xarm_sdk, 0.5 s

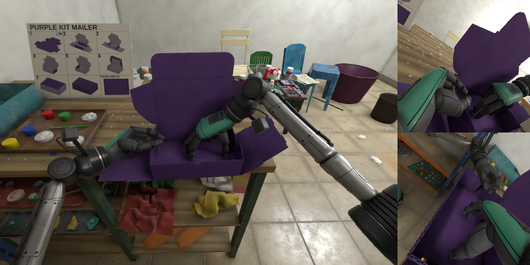R 567 -43 817, 0 2 -100, -4 100 2, 80, tips 15 -1 125, 24 94 125, 6 94 126, -10 40 66, -21 39 59. L 576 95 861, 5 -98 -19, -100 -4 -6, 0, tips 20 -41 122, 17 -61 125, 6 -44 67, -10 -42 59, -22 -40 54. Base. Head -2 26. Camera 195 -3 1206, 77 -3 -64, -3 -100 1
right.set_servo_cartesian([567.4, -42.7, 817.4, 179.0, 0.2, -177.9])
right.set_gripper_position(708)
right.move_thumb(15.1, -0.8, 125.1)
right.move_index(23.7, 94.4, 125.2)
right.move_middle(6.3, 93.9, 126.0)
right.move_ring(-9.9, 40.4, 65.8)
right.move_little(-21.3, 39.2, 59.5)
left.set_servo_cartesian([575.9, 94.6, 861.4, -162.6, -78.4, -104.8])
left.set_gripper_position(0)
left.move_thumb(19.7, -41.2, 121.9)
left.move_index(16.6, -61.4, 124.9)
left.move_middle(6.4, -43.7, 66.9)
left.move_ring(-9.9, -41.6, 59.4)
left.move_little(-21.6, -40.5, 53.8)
base.move(0.0, 0.0, 0.0)
head.move(-1.6, 25.7)

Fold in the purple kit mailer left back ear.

right.set_servo_cartesian([567.4, -43.9, 806.0, 179.1, -0.6, -178.0])
right.set_gripper_position(487)
right.move_thumb(15.5, 18.2, 125.1)
right.move_index(23.5, 84.1, 126.0)
right.move_middle(5.9, 84.5, 124.4)
right.move_ring(-9.8, 40.4, 61.1)
right.move_little(-20.3, 40.2, 54.8)
left.set_servo_cartesian([576.0, 93.6, 851.3, -166.1, -78.5, -101.4])
left.set_gripper_position(67)
left.move_thumb(15.4, -31.3, 123.9)
left.move_index(15.4, -64.7, 125.4)
left.move_middle(6.4, -43.5, 72.3)
left.move_ring(-10.0, -41.1, 63.6)
left.move_little(-21.0, -39.6, 57.8)
base.move(-0.2, -0.1, 0.0)
